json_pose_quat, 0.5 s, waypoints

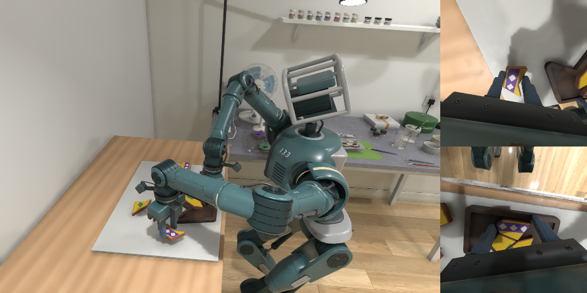R 365 79 39, 0 0 -100, -30 96 0, 77. L 496 262 60, 0 0 -100, -57 -82 0, 36. Base. Camera 383 867 695, -4 -87 -49, -100 2 6
{"right": {"position": [0.365, 0.079, 0.039], "rotation": [0.001, 0.150, -0.989, 0.001], "gripper": 0.077}, "left": {"position": [0.496, 0.262, 0.060], "rotation": [0.001, -0.955, 0.297, 0.000], "gripper": 0.036}, "base": [0.000, 0.000, 0.000]}

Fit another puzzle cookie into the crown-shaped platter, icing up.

{"right": {"position": [0.398, 0.016, 0.062], "rotation": [0.000, 0.310, -0.951, 0.001], "gripper": 0.070}, "left": {"position": [0.444, 0.209, 0.066], "rotation": [-0.002, -0.987, -0.162, 0.000], "gripper": 0.032}}
